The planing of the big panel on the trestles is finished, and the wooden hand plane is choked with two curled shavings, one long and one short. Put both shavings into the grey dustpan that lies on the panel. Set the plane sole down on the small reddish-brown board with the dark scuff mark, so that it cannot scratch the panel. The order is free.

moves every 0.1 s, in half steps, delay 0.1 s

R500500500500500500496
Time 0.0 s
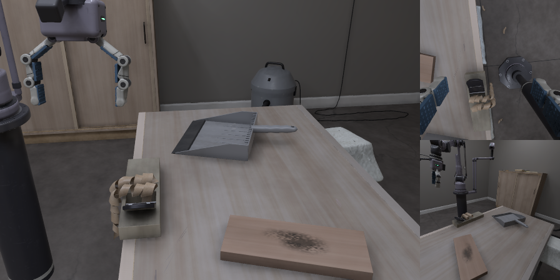C526 R452549381497598483400497499106

R501504508500504500500
R502512518502512499490
R505522532503520497500
R508532546505528496492
R508538557505534496500
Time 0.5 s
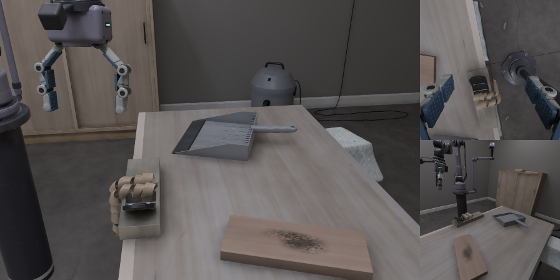C526 R453554387497599485401499513088

R509540560507538495491
R509540560506538493500
R511540560507538495491
R509540560507538495500
R511540560507538495492
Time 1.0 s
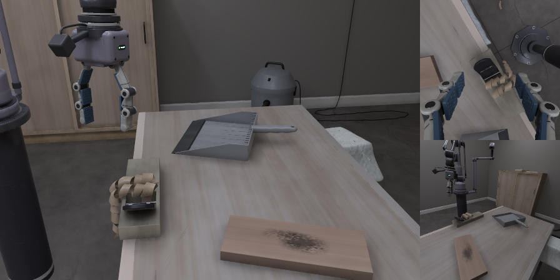C526 R455564402497599491410501544070

R509540560507538495500
R509540560507538495491
R509540560506538493500
R511540560506538493492
R511540558507538495500
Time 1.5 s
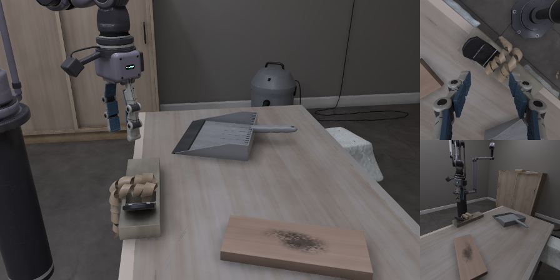C526 R458575418499600496431502573051

R511540558507536495494
R510544556507534495500
R508550550507532495500
R507546536505522496500
R504538516502510499500
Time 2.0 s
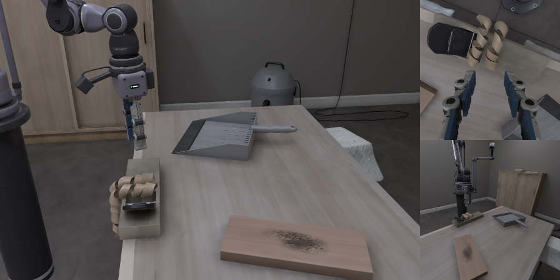C526 R461588433503600501457500590040

R501524504
R500510500
hold
hold
R503516501500502500500
R503532503
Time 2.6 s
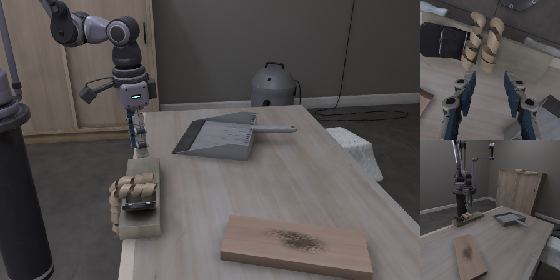C526 R461592434503600501459500591040

R506546504500502500500
R506554504500502500500
R505548502500502500500
R503538503500502500500
R501532502
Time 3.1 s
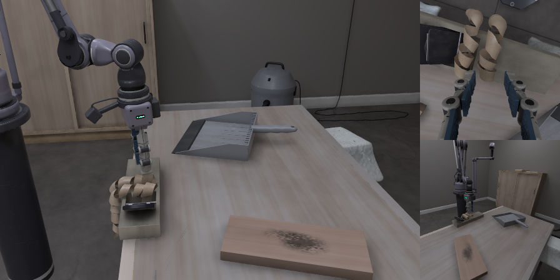C526 R462604435503600501461500592040

R503530501
R502526499
R500522500
R500514500
R500504500
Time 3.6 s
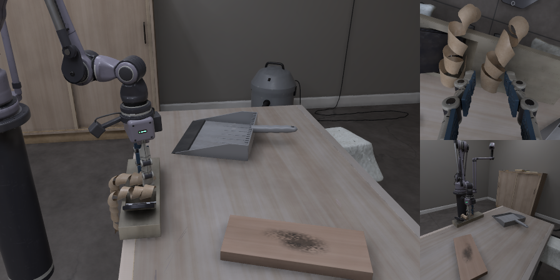C526 R463612435503600501462500592040

hold
R500500500500500500489
R500500500
hold
hold
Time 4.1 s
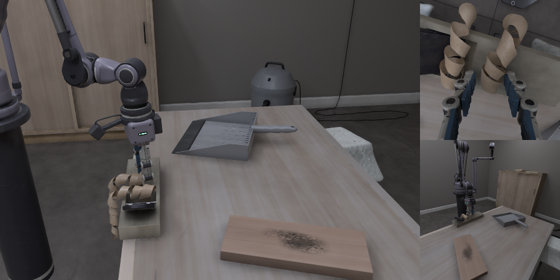C526 R463612435503600501462500592040

hold
hold
hold
hold
hold
